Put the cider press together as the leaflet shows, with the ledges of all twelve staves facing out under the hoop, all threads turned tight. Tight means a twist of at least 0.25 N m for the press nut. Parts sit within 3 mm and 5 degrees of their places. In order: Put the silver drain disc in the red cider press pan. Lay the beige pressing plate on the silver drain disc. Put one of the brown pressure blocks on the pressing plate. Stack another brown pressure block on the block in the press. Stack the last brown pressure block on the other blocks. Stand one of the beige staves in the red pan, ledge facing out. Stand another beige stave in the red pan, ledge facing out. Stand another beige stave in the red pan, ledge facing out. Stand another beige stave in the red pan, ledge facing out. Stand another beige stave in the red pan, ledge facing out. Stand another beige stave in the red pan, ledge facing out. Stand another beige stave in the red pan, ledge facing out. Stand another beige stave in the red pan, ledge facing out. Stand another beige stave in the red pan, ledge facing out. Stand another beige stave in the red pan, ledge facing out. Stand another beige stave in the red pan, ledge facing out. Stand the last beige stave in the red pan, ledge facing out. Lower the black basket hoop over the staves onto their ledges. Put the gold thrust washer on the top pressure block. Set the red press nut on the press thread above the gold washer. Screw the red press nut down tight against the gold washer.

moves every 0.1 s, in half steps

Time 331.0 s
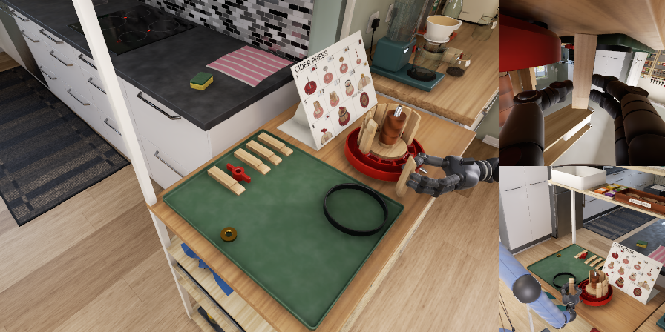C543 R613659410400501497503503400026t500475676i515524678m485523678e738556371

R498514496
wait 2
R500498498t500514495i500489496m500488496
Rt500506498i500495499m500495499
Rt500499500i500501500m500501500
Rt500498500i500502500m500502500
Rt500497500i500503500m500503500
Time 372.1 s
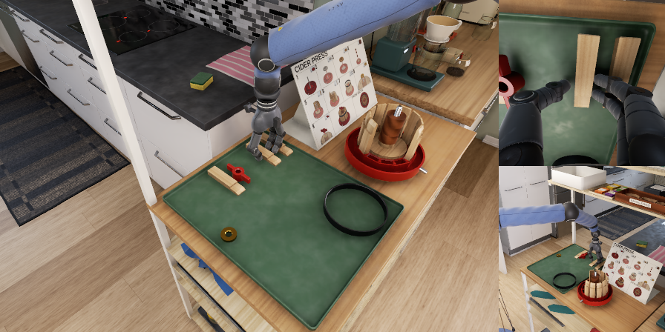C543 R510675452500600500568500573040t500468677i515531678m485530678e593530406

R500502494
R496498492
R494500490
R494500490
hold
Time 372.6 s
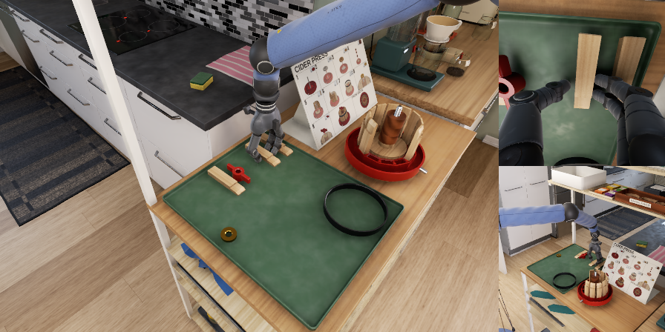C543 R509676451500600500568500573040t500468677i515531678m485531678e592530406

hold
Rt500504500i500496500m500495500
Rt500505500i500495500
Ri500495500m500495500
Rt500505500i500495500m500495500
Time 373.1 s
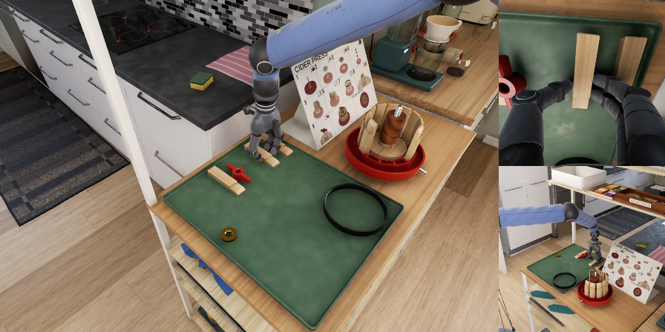C543 R509676451500600500568500573032t500472676i515527678m485526678e592530406

Rt500505500i500495500m500495500
Rt500499500i500499500m500495500
Rt500504499i500497499m500497499
Rt500511496i500492497m500493497
Rt500518494i500488496m500489496
Rt500518494i500487496m500488496
Rm500487496
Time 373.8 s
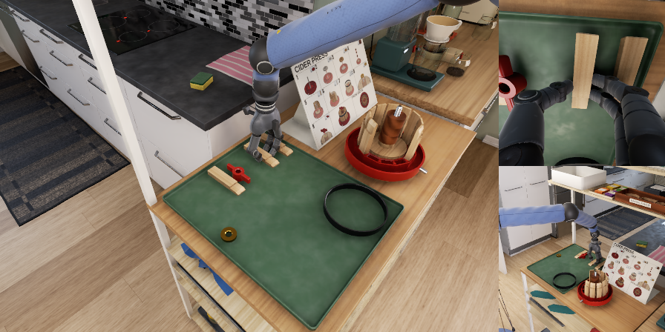C543 R509676451500600500568500573027t500475676i515525678m485523678e592530406

Rt500517494i500487496
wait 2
R504480496
R510460492500504502500
R531454479498516510500e567468526
R551462463494528518500e615476535
R565470456491534524500
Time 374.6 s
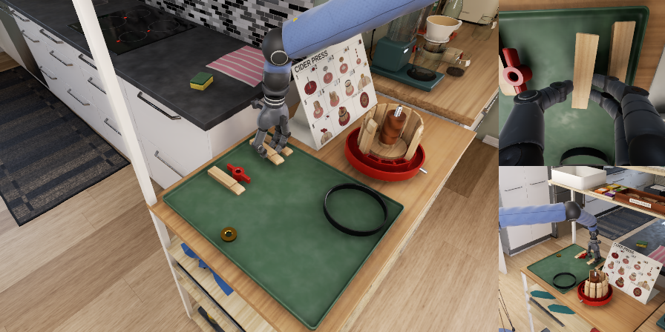C543 R513670448496600499574504568027t500475676i515525678m485523678e607524411

R565472456491536526500
R563478454489536524500
R561478451489536524500
R563478452487536526500
R569478450485538528500
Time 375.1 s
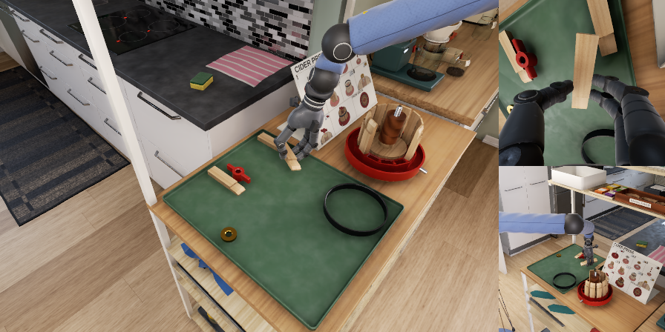C543 R529663437474596497588525540027t500475676i515525678m485523678e648526414

R573480450483538528500
R575478448481538528500e661534468
R575480448477538529500e657534458
R577480446475538529500e655534448
R581480446473538531500e658532436
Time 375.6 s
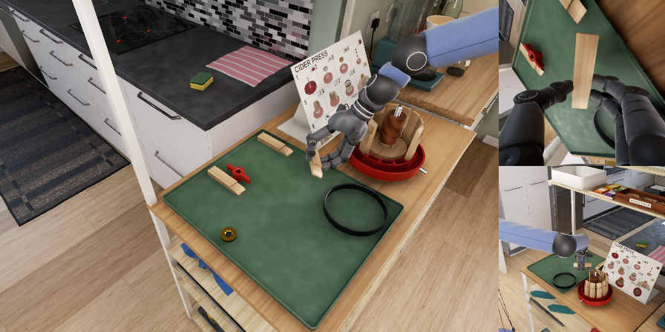C543 R547658424450586495586550503026t500475676i515525678m485523678e690533405

R585480444469538531500
R589478444465540533500
R595478442461540535500
R604480441455538539500
R608478441451538541500
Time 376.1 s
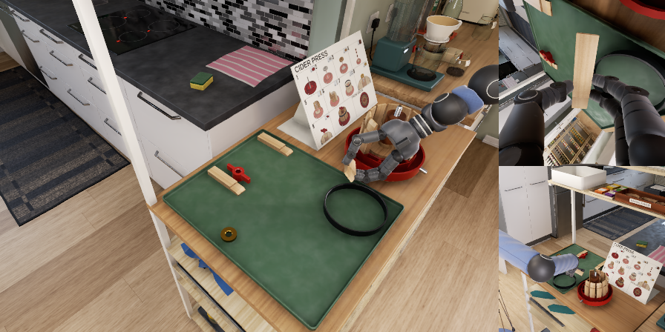C543 R570652410426567495562566458026t500475676i515525678m485523678e728539383

R607482447445536541500
R605488457443532543500
R599498476441526543500
R592508496439522543500
R580520516441518539500e496526502
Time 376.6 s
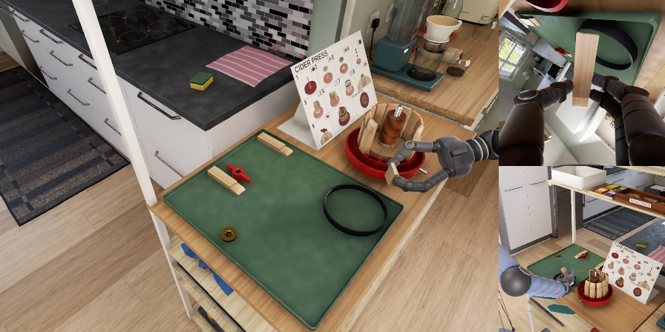C543 R598648401405530494519543412026t500475676i515525678m485523678e747539364

R569528532445514537500
R555532539451510533500
R545542533459506529500
R533546523469506521500
R518542508484504514500
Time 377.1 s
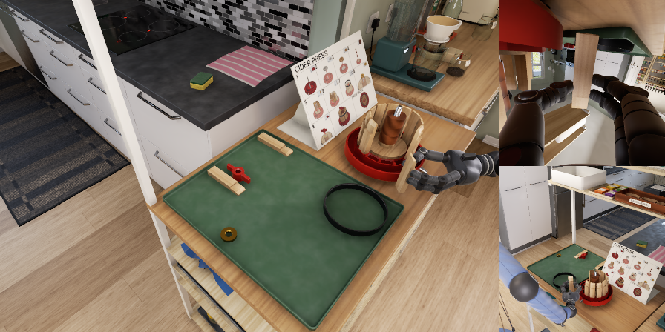C543 R613656410400503496505507400026t500475676i515525678m485523678e740553370

R506530500494502506500
R498516496
hold
hold
hold
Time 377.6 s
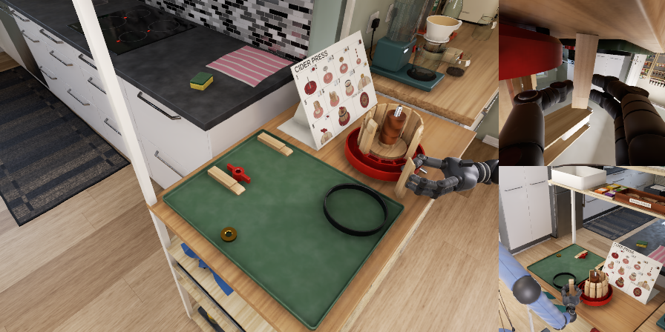C543 R613661410400500496504504400027t500475676i515525678m485523678e737559371

R500498498t500511496i500491497m500491497
Rt500503499i500498499m500498499
Rt500499500i500501500m500501500
Rt500498500i500502500m500502500
Rt500497500i500503500m500503500
Rt500495500i500505500m500506500
Rt500495500
hold
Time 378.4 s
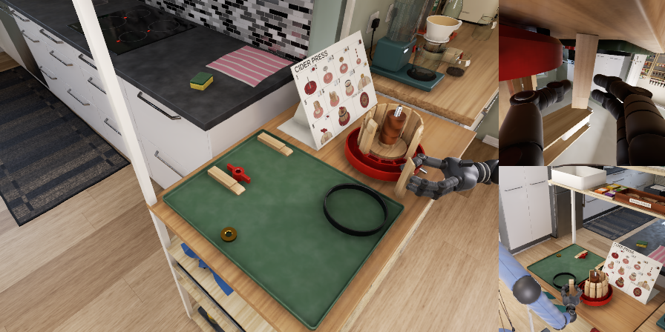C543 R613661410400500496504504400039t500469676i515530678m485530678e737559371

hold
Rm500501500
R504496498
R522492499
R540482499504498498500
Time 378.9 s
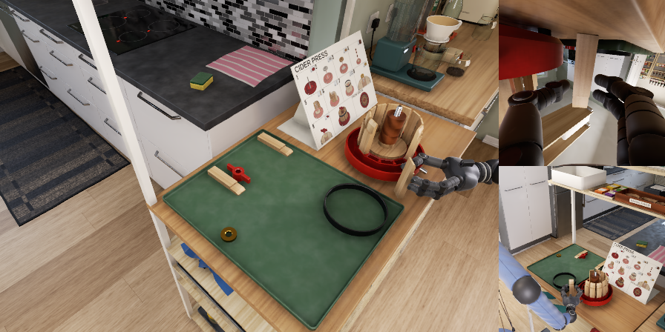C543 R615660410400500497503504400042t500467676i515531678m485531678e738558370

R548462499512488488500
R542444501520480481500e553424463
R524436503523478477500e551424459
R508440500523476477500e541436465
R498440502523476477500
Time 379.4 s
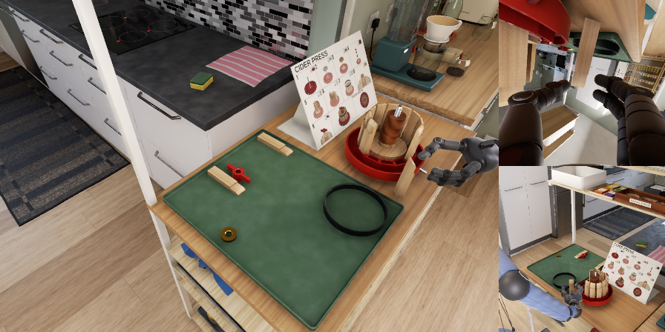C543 R623649411403516484519518404042t500467676i515531678m485532678e749541362

R498440502525476475500
R498438500525474475500
R496438498527472473500t500503500i500497500m500497500
R492444500529470471500t500511500i500489500m500488500
R488452498531468469500t500505500i500496500m500496500
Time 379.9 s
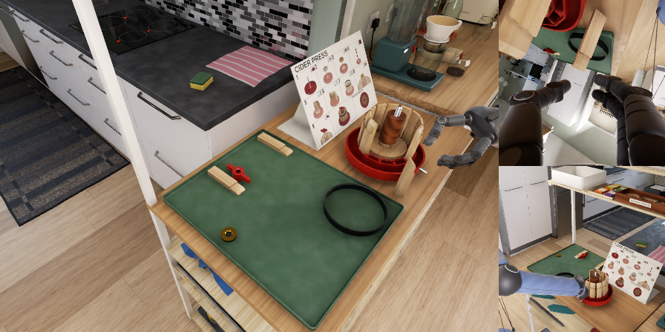C543 R623636411415543470545532417034t500471676i515528678m485528678e754531357

R480464498533466467500t500505499i500496499m500496499
R472478497535464463500t500503500i500497500m500496500
R466488497537462461500t500504500i500496500
R464494495537460459500i500496500m500496500
R464496493539460459500t500503499m500497499
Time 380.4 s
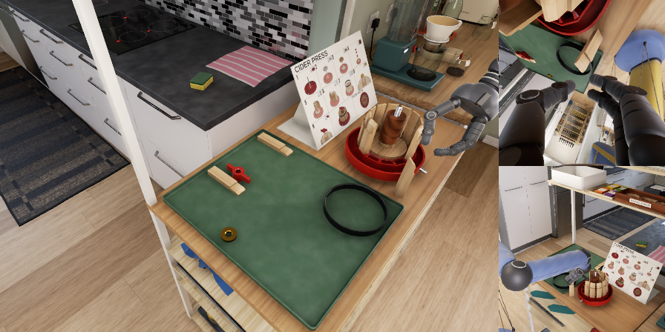C543 R618633410443575467577535446021t500478676i515522678m485521678e745532368

R462496495539462459500t500509497i500493498m500492498e426500576
R466500493539462461500t500502500i500499500m500498500
R468506495539460461500t500505499i500496499m500495499
R472518493539462461500t500496502i500502501m500503501
R472522493537466463500e408494570
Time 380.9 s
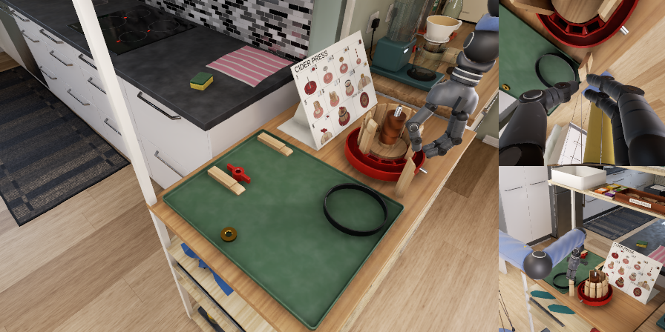C543 R611635410481597484598517485011t500483675i515517677m485516677e726533385

R476520493531470469500e416478560
R482512496523478477500e429470548
R490506496514486484500e451478531
R496500496508494492500e478492513
hold
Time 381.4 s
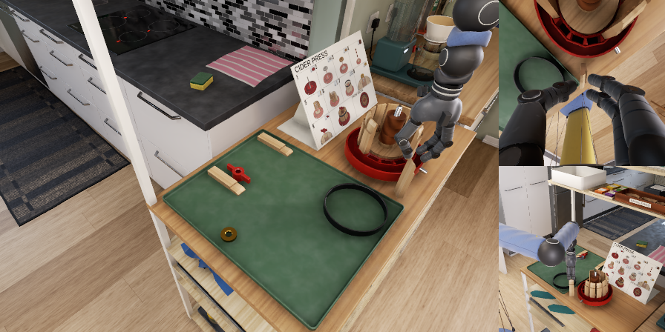C543 R608639410500600500600500504017t500480676i515519678m485519678e711527395

hold
hold
R498506496e500500500
R498518496498498500500e498494502
R500528496e496494504
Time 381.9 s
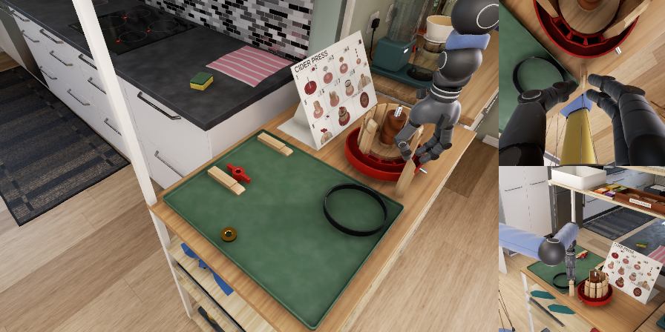C543 R608641410500600500600500504017t500479676i515519678m485519678e710527396

R500532496500500500500e496500502
R500528496
R500522496
hold
hold
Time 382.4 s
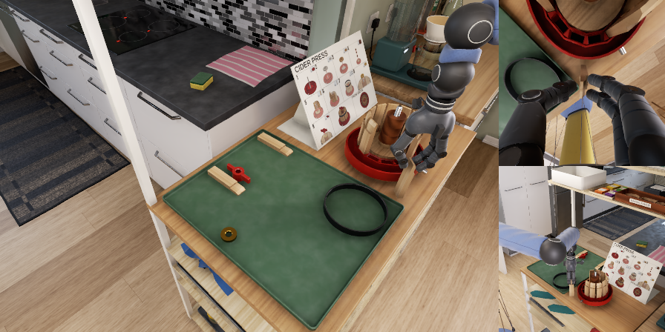C543 R608648410500600500600500504017t500479676i515519678m485519678e709527397

Rt500504500i500497500m500496500
Rt500505500i500496500
Rm500495500
Rt500505500i500496500m500495500
R500498496t500505500i500496500m500495500
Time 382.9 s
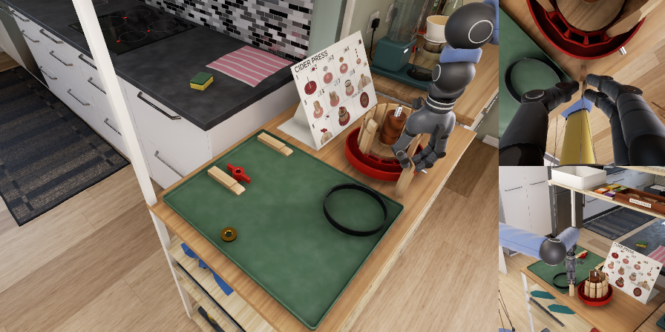C543 R608648410500600500600500504009t500484676i515516678m485515678e709527397

Rt500501500i500501500m500499500
Rt500505497i500497498m500496498
Rt500510495i500492497m500492496
Rt500514493i500489496m500489495
Rt500513494
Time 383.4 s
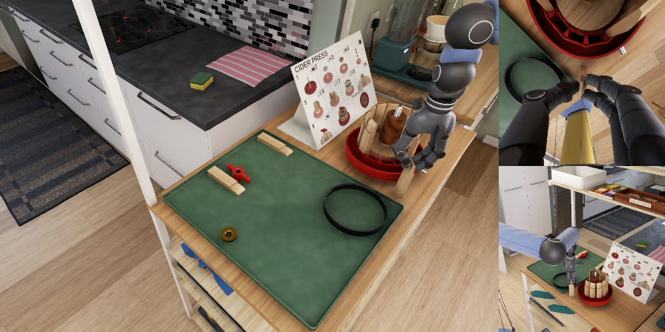C543 R609648410500600500600500504005t500486676i515514677m485513678e709528397

hold
hold
hold
R498476498500504500500
R496456498500514500500
